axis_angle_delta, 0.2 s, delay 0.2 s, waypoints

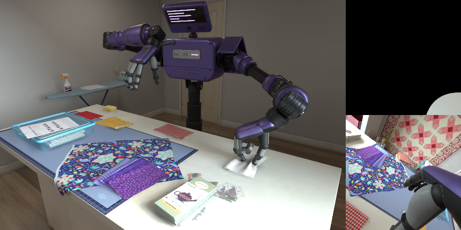R 661 62 307, 0 0 -100, 100 0 0, 168, tips 26 -18 216, 37 182 218, 7 183 219, -22 184 213, -49 181 180. L 705 763 28, 1 0 -100, -9 100 0, 13, tips 26 -54 218, 27 -111 220, 11 -76 130, -17 -70 116, -37 -69 104. Camera 1711 1101 591, -74 -59 -32, -62 79 -2

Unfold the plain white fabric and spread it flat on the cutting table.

right position: 0.0 0.1 0.0
left position: -0.1 0.0 -0.2; rotation: -0.50 0.60 -0.63 0.6; gripper: 0.6; thumb: 0.0 -0.5 0.0; index: 0.0 0.6 0.0; middle: 0.0 0.0 0.0; ring: 0.0 0.0 0.0; little: 0.0 0.0 0.1
